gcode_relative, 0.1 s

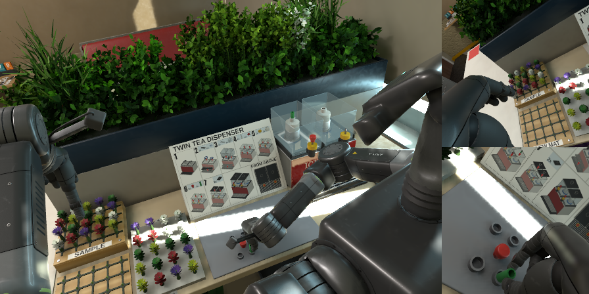R 386 81 846, 3 -1 -100, 98 -21 4, 2, tips 15 33 124, 17 56 125, 6 43 67, -10 40 59, -21 40 54. L 377 464 1313, 0 0 -100, -100 0 0, 96, tips 15 12 123, 21 -106 124, 4 -106 125, -13 -107 122, -28 -104 102. Base. Camera -143 393 1670, 74 -36 -56, -51 -85 -13

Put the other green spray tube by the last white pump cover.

T1 G91 G1 X0.0 Y0.0 Z0.0 A0.0 B0.0 C0.0 S0.3
T1 M100 (middle) 0.0 0.0 -1.3
